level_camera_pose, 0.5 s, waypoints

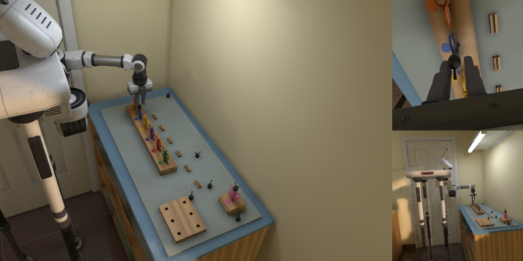R -185 976 1300, 0 100 0, 89 0 45, 20. Base. Camera 1117, 6 66 75, 100 -9 0
R454744575500600500589500545020 B500500500

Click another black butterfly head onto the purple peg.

R455739574500600500588500547020
